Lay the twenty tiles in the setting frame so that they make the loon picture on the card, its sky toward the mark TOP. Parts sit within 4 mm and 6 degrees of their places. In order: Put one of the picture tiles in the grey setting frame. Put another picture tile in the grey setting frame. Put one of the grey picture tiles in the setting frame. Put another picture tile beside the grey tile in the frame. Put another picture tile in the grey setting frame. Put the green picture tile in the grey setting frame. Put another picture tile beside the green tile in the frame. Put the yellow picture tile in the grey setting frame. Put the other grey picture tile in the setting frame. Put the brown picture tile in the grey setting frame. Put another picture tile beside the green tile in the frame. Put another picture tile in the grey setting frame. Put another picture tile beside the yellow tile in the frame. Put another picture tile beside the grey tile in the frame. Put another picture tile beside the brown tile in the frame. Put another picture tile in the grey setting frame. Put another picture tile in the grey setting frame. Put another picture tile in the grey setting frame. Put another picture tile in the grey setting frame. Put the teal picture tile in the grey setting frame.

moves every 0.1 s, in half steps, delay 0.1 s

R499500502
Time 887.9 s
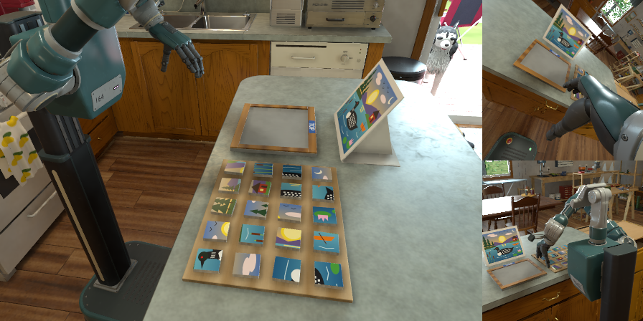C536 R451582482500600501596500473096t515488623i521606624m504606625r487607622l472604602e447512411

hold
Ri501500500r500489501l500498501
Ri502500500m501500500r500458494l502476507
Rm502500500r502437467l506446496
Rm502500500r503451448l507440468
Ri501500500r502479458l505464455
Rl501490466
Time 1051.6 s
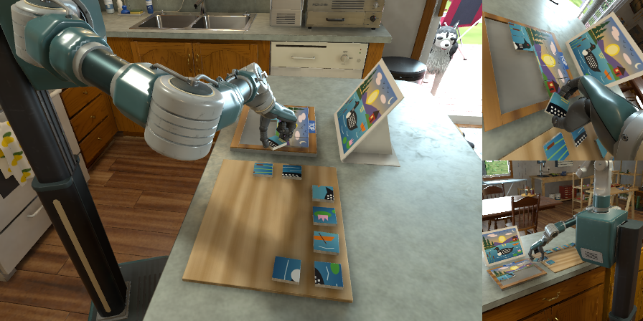C536 R518618445499600499586501552046t515516624i524577625m506577625r490542556l478542551e478552353

R478502624500570497500
R477502611498562499500e530538657
R480504588498550499500e517524632
R484506566498538499500
R491506541498524499500
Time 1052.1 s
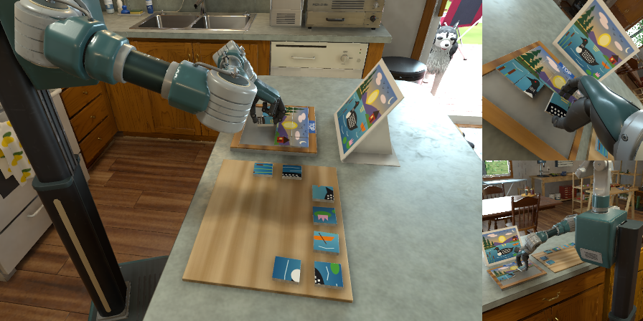C536 R514618473499600500600501501046t515516624i524577625m506577625r490542556l478542551e488564391

R493504525498514499500
R496502512
R496500505500502500500
R498500503
hold
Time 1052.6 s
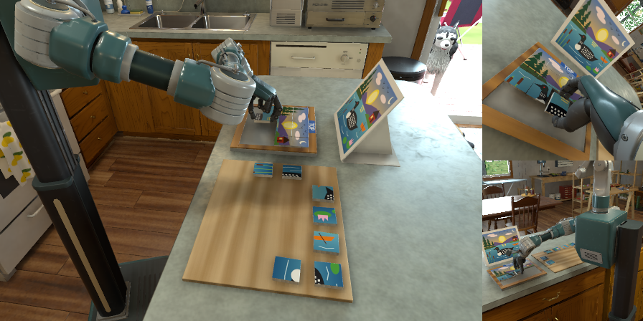C536 R512619481500600500599500485046t515516624i524577625m506577625r490542556l478542551e488566401

hold
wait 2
R496506499
R497512498
R497518498
R497518500
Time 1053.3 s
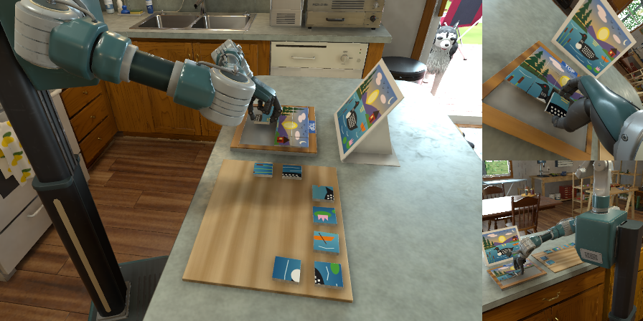C536 R512621481499600500599501485046t515516624i524577625m506577625r490542556l478542551e488567401

R496514505
R498508509
R500506507
R498508503
hold
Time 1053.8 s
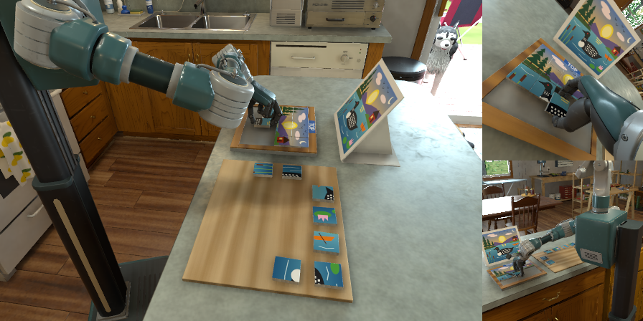C536 R512624481499600500599500485046t515516624i524577625m506577625r490542556l478542551e487569402

hold
hold
R499498502500500497500t500504500i500498500m500498500
R496496502500500493500t501500500i500500501m500499500
R494492501498500483500t500499500i500501500m500501500
R493490500496500476500t500499500i500502500m500502500
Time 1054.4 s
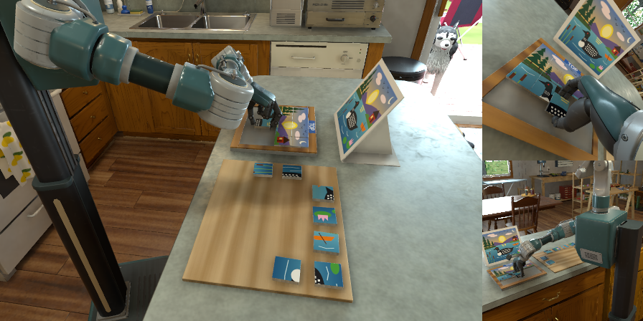C536 R512624481502600500599498485047t515515624i524577626m506577625r490542556l478542551e487569402

R496492499496502476500t500498500i500503500m500503500
R498494499498500483500t500497500i500504500m500504500e502494507
R508498499499500492500t500496500i500504500m500504500r500499502l500500502
R520498497r500498506l501498505
R522500497r500500505l500499503
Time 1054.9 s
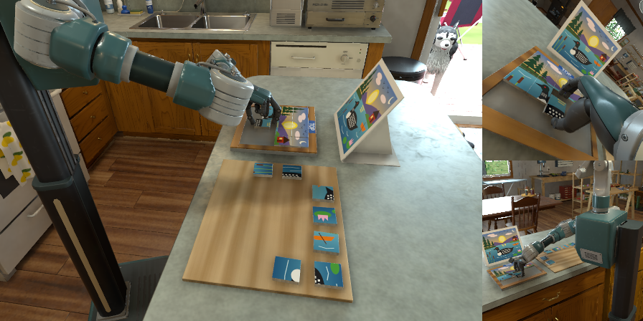C536 R512623481517599498597483485054t515512624i524581626m506581625r490542556l478542552e487568403

R520500497r500500503l501498504
R513500500r500500502l501498503
R507500500r500500502
Rr500500502l500500502
Rr500500502
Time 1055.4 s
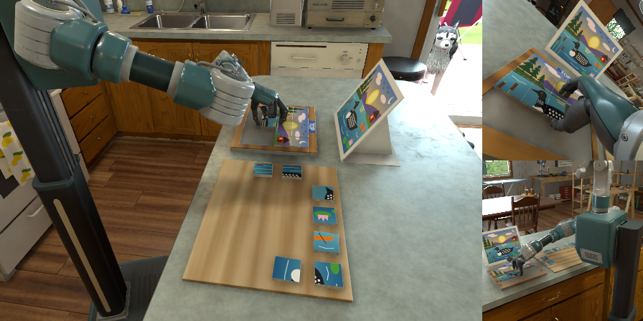C536 R518623480517599497597483485058t515510624i524583626m506583625r490541563l479538558e487568402

hold
Rr500500501
Rr500499501
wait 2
R493496502
R492492501
R495480496501504506500
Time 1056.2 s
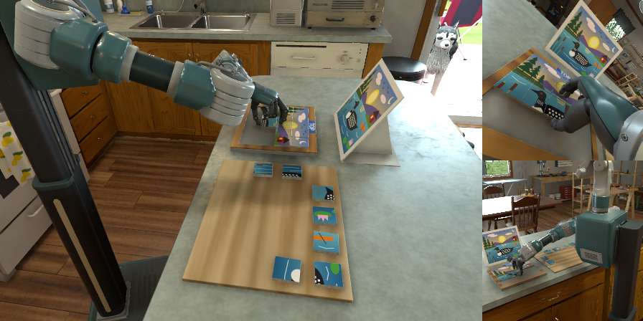C536 R518623480517599497597483485058t515510624i524583626m506583625r490540566l479539559e487568402

R502470484501510508500
R515472461501522511500e504488478
R522482436503536512500e503492467
R532492406504554511500e498500453
R539498381504566511500e494506442
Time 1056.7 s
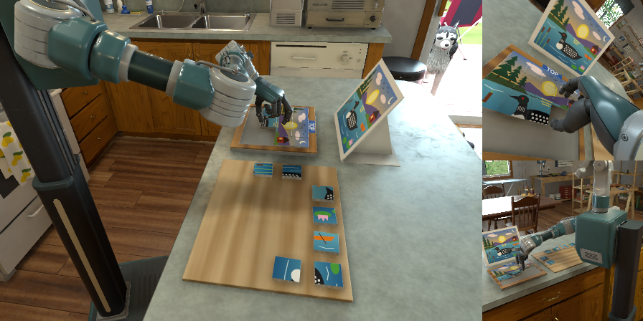C536 R520618472509600497595491471058t515510624i524583626m506583625r490540566l479539559e488566398

R543500366505572509500e489508436
R544498365505574509500e488504437
R543498366504574505500e494486442
R541498368502574501500e505458448
R541500368498574499500e509438452
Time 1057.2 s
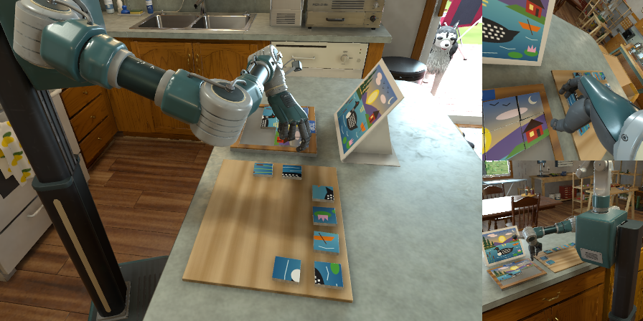C536 R531618436499600501555501417058t515510624i524583626m506583625r490540566l479539559e486566382

R542498371498574499500e506442459
R538500378498568499500e499468469
R533502392500562500500e494492478
R524504413499548502500
R519504436497536500500
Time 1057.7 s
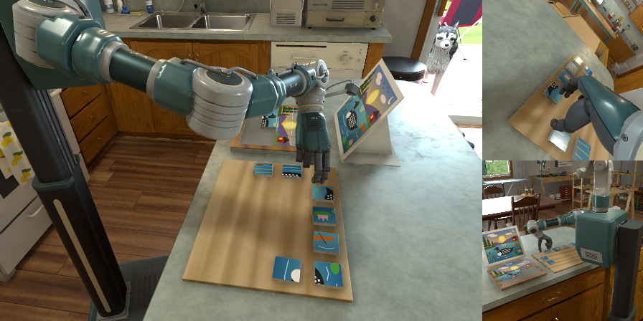C536 R542618405500600501499501400058t515510624i524583626m506583625r490540566l479539559e486556371

R511504460498522499500
R504504478498514499500
R500502490
hold
R499500502
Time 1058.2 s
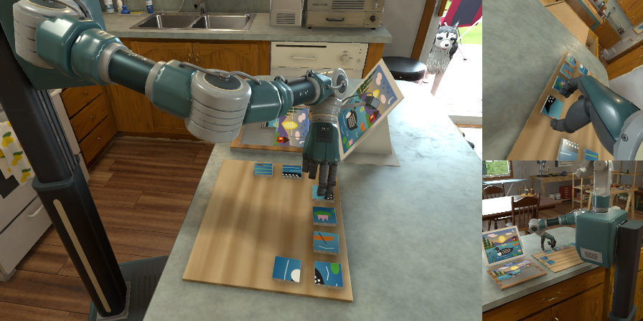C536 R544620397500600500484500401058t515510624i524583626m506583625r490540566l479539559e485557370

R498500503500500500500
hold
hold
R497498500
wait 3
R497510500
R498522499
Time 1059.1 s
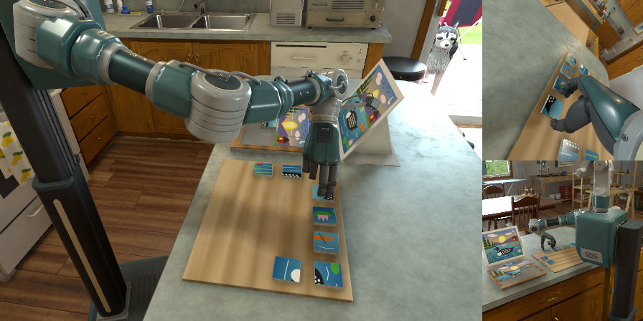C536 R544620397500600500484500401058t515510624i524583626m506583625r490540566l479539559e485557371

R498530499
R497526500
R496520502
R498510503
R499504502
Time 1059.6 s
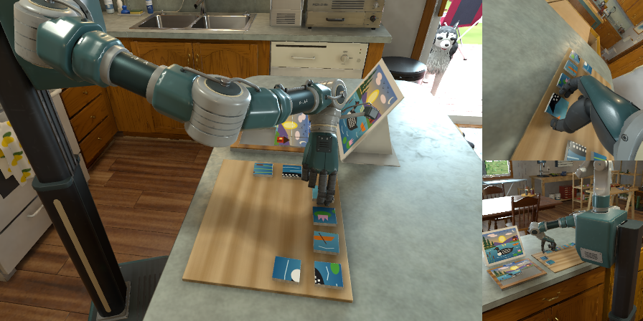C536 R544626397499600500483500401058t515510624i524583626m506583625r490540566l479539559e485560372

hold
hold
R497502500498500499500t500506500i500495500m500495500
Rt500511500i500489500m500489500
Rt500512500i500489499m500488500
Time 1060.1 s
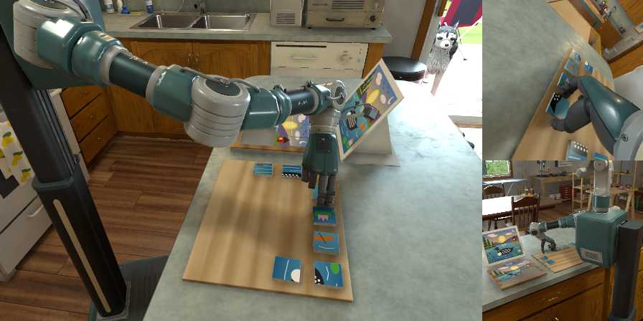C536 R544626397500600500484500401054t515511624i524581626m506580625r490540566l479539559e485560372

Rt501511500i500494499m500495500
Rt501502500i499499500m500500499
Rt501507499i499497500m500499499r500501498l500500498
R497500500t501508499m500497499r500500497l501500497
R497494500t501509499i500495499m500496499r500500497
R497484500t501510499r500500497l501501497
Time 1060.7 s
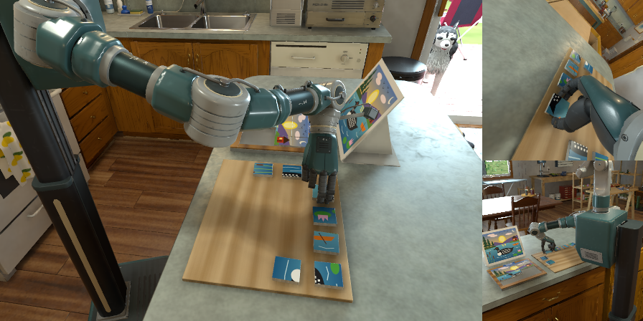C536 R544626397500600500484500401046t515514625i524575626m506575625r490540564l479539557e485560372

R497472500i500495499m500496499r500500497
R496466505500496500500r500500497l500500498
R494464508500492500500r500501497l500500498e503480492
R489470517500480500500e503480490
R485478526500466500500
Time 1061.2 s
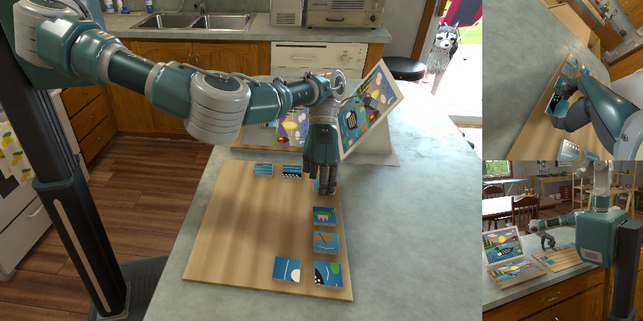C536 R544620397500600500487500401046t515514625i524575625m506575625r490541559l479540553e485557370

R478488541499448502500r500501498l500501499
R474494556500430500500
R470498565502416501500
R468500568502412501500e491484473
R467498566502412501500e491482473
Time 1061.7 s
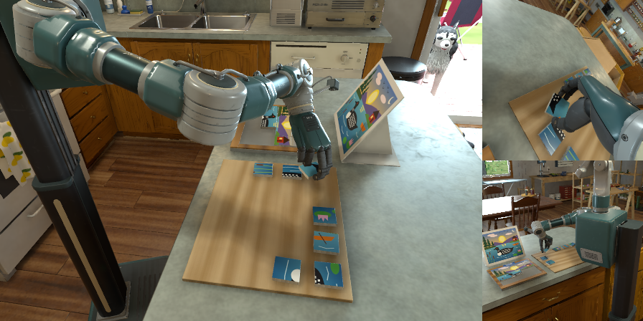C536 R539617410500600500543500410045t515514625i524575625m506575625r490542557l478541552e484554365

R468498568502412501500e491482473
R469500567502410501500e488490473
R469500567502410501500e488488473
R466500567502412501500e488488476
R468498568502412501500e490488480
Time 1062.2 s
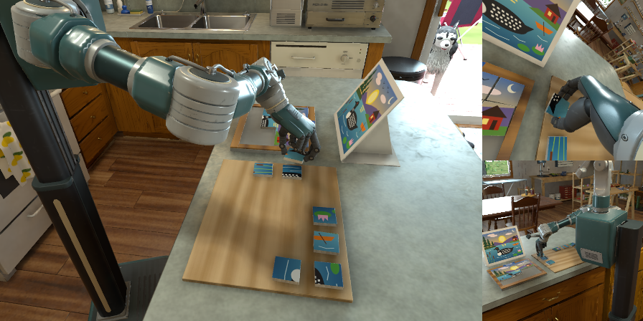C536 R531618427499600500594500467045t515514625i524575625m506575625r490542557l478541552e481550359

R468498568503412500500e490488480
R470500568503412500500e494488485
R469500567502412501500e499484494
R470498568502412501500e503484500
R470500568502412501500e510478510
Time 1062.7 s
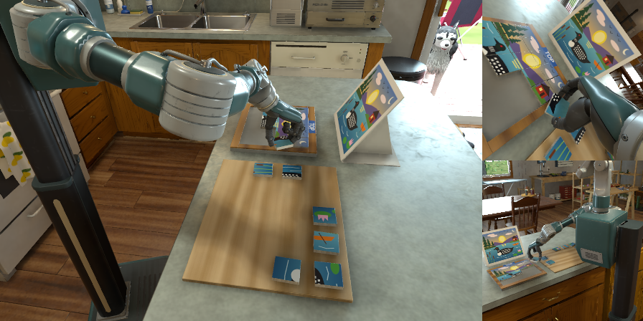C536 R523617444500600499590501543045t515514625i524575625m506575625r490542557l478541552e480547355

R470500568503412502500e517474523
R472500566503416502500e523470536
R474500560503422502500e526472545
R478500551502434501500
R484502541502448501500
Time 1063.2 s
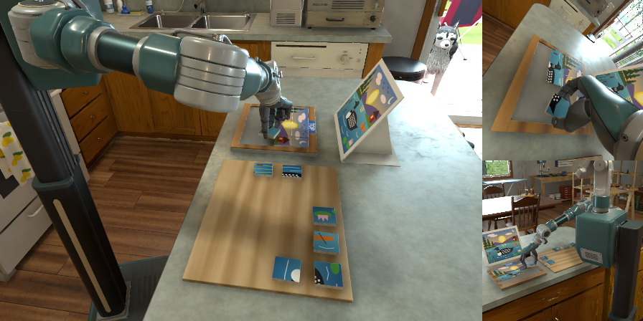C536 R516618459500600499539501592045t515514625i524575625m506575625r490542557l478541552e485540362

R485502529503464500500
R489502517503478500500
R493502510500488500500
hold
hold
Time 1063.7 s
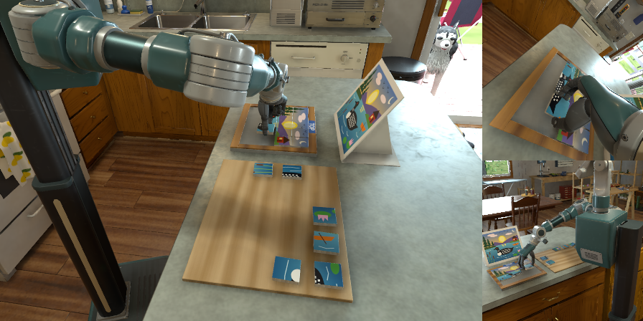C536 R514619465500600500515500599045t515514625i524575625m506575625r490542557l478541552e487541368

hold
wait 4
R496508499
R495516494500498500500
R495520494
R498518499
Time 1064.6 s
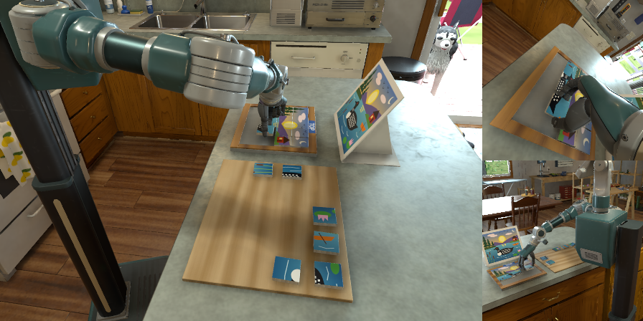C536 R514621464500600500515500599045t515514625i524575625m506575625r490542557l478541552e487542368

R500512503
R503508502e502498504
R503504500e502498504
R500506500
hold
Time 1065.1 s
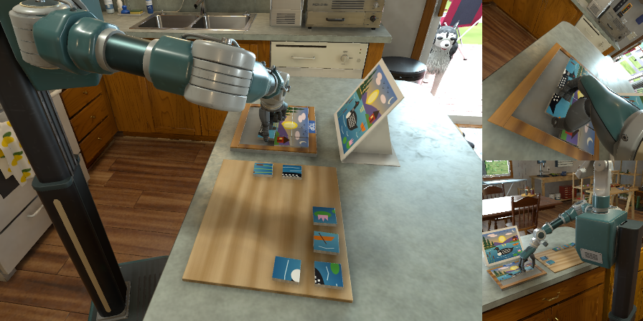C536 R515624464500600500515500599045t515514625i524575625m506575625r490542557l478541552e487543369

hold
hold
R496498502501500498500t501507500i499496500m500497500r500501499l500501499
R497498500507500498500t500502500i500499500m500499500r500501500l500501500
R494494498515500497500t500499500i500501500m500501500r500499500l500500501
R492492497524502496500t500499500i500501500r500499500l500499501
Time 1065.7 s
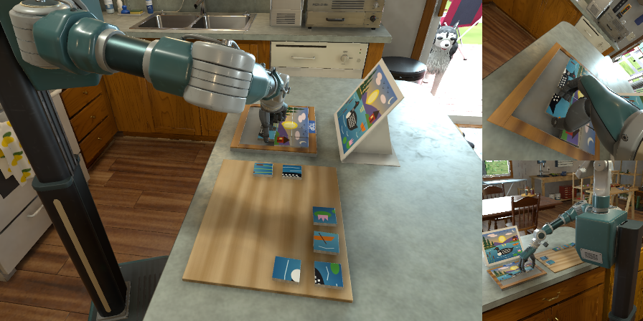C536 R515624464500600501515499599046t515514625i524575626m506575625r490542557l478541552e487544368

R491492498522502497500t500498500i500502500m500502500
R495494504517502498500t500497500i500505500m500505500r500500501l500499501
R498498516508500499500t500497500i500507500m500507500r500499502l500500502
R499498527r500499506l500500503
R499500527l501500503
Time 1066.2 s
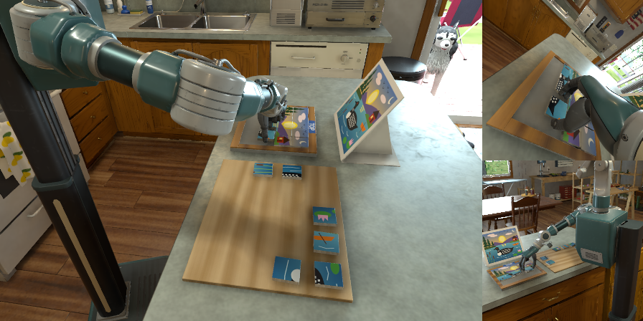C536 R514623464503598517516483597055t514510625i524581626m507580625r490541558l478540553e484549362

R500500523t501500500r500500503l501500503
R499500514r500500502
R498498509t500501500r500500502l500500502
Rr500500502
R498498503r500500502
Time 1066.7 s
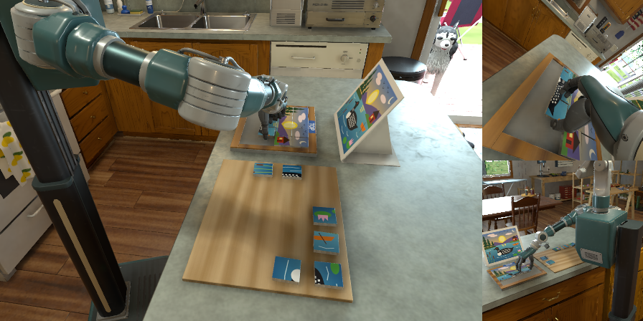C536 R515623469502598517515483597059t515509625i524583626m507583625r490540564l478540557e485549366

Rl501499501
hold
Rl500499501
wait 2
R496498499
R496494495
R499480489494500501500
R502468481490500500500
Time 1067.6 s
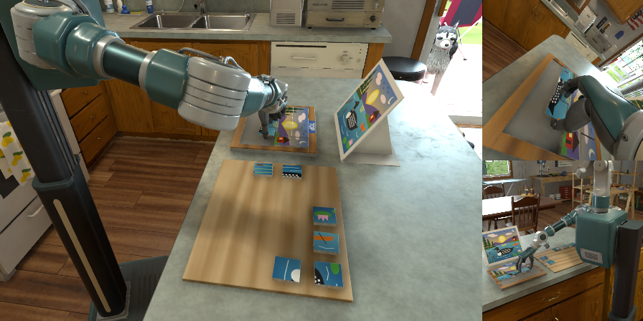C536 R515622469503598517515483597058t515510625i524583626m507583625r490540566l478539560e485549365

R507472465489500501500e495472481
R511484440488500503500e486478466
R519494406488500503500e472488445
R525498383488500503500e463494436
R527498370488502503500
